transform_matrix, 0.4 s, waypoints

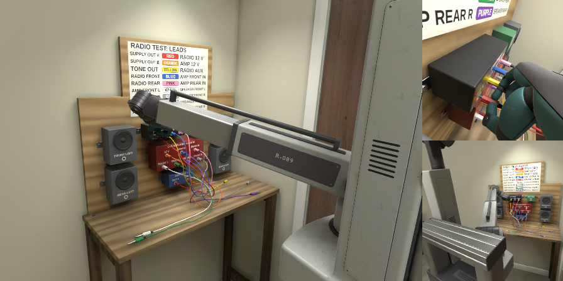R 799 255 1148, 41 2 -91, 24 -97 9, 0, tips 18 38 105, 19 56 103, 7 33 70, -8 29 64, -17 31 56. Base. Camera -273 644 1419, 83 -50 -24, -51 -86 2
matrix: 0.879 0.245 0.409 0.799 0.260 -0.965 0.020 0.255 0.400 0.089 -0.912 1.148; gripper: 0.000; thumb: 0.018 0.038 0.105; index: 0.019 0.056 0.103; middle: 0.007 0.033 0.070; ring: -0.008 0.029 0.064; little: -0.017 0.031 0.056
base: 0.000 0.000 0.000

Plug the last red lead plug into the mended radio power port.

matrix: 0.863 0.249 0.440 0.801 0.261 -0.965 0.033 0.256 0.432 0.087 -0.898 1.148; thumb: 0.023 0.067 0.079; index: 0.026 0.031 0.078; ring: -0.008 0.029 0.062; little: -0.017 0.031 0.057
